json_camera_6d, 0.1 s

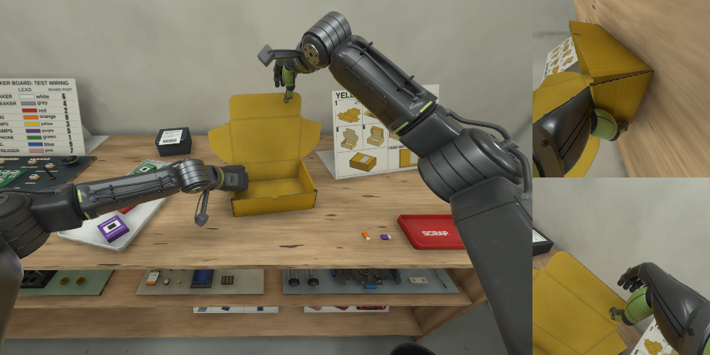R 47 -241 573, -7 42 90, -28 -88 39, 46, tips 15 16 124, 21 78 126, 4 78 126, -12 78 122, -27 80 109. L -106 24 681, -22 5 97, -98 -2 -22, 6, tips 14 -36 123, 21 -58 124, 4 -56 125, -13 -54 122, -28 -56 109. Base. Head 0 39. Camera 477, 0 -78 -63
{"right": {"position": [0.047, -0.241, 0.573], "rotation": [-0.958, 0.226, -0.177, -0.280, -0.877, 0.392], "gripper": 0.046, "thumb": [0.015, 0.016, 0.124], "index": [0.021, 0.078, 0.126], "middle": [0.004, 0.078, 0.126], "ring": [-0.012, 0.078, 0.122], "little": [-0.027, 0.080, 0.109]}, "left": {"position": [-0.106, 0.024, 0.681], "rotation": [-0.011, 0.999, -0.050, -0.976, -0.022, -0.219], "gripper": 0.006, "thumb": [0.014, -0.036, 0.123], "index": [0.021, -0.058, 0.124], "middle": [0.004, -0.056, 0.125], "ring": [-0.013, -0.054, 0.122], "little": [-0.028, -0.056, 0.109]}, "base": [0.000, 0.000, 0.000], "head": [0.002, 0.679]}

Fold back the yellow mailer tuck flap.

{"right": {"position": [0.045, -0.231, 0.593], "rotation": [-0.958, 0.227, -0.177, -0.280, -0.877, 0.389], "gripper": 0.046, "thumb": [0.015, 0.017, 0.124], "index": [0.021, 0.077, 0.126], "middle": [0.004, 0.078, 0.126], "ring": [-0.012, 0.078, 0.122], "little": [-0.028, 0.080, 0.109]}, "left": {"position": [-0.106, 0.025, 0.682], "rotation": [-0.015, 0.999, -0.034, -0.976, -0.022, -0.217], "gripper": 0.000, "thumb": [0.013, -0.043, 0.121], "index": [0.020, -0.058, 0.123], "middle": [0.005, -0.051, 0.123], "ring": [-0.012, -0.054, 0.122], "little": [-0.027, -0.056, 0.109]}, "base": [0.000, 0.000, 0.000], "head": [0.004, 0.682]}
